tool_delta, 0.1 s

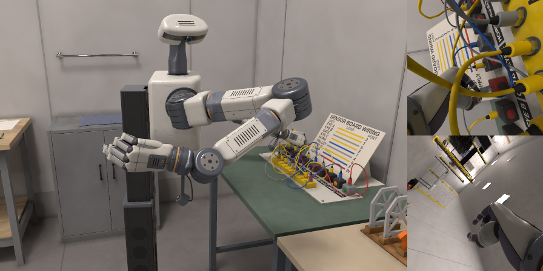R -209 257 774, -80 -25 55, -55 -8 -83, 12, tips 15 28 125, 15 66 125, 6 44 74, -10 40 66, -22 39 59. L 544 614 1832, 52 56 64, -77 0 63, 2, tips 15 -34 124, 16 -59 126, 6 -43 74, -10 -40 66, -22 -39 59. Base. Camera 710, 0 29 96, 100 0 0

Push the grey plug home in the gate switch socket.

R500500500500500500501t500500500i500500500m500500500r500500500l500500500 L503500501500500500498t500497500i501505500m500500500r500500500l500499499 B500500500
